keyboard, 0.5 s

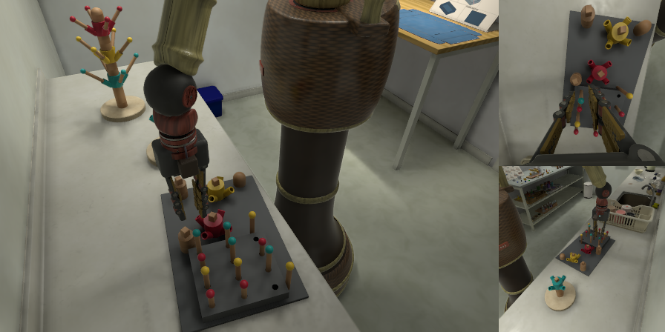R -128 542 499, 0 100 1, 89 0 46, 29. Base. Camera 697, 0 65 76, 100 1 0

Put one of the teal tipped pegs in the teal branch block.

> d7 f9 s19 q1
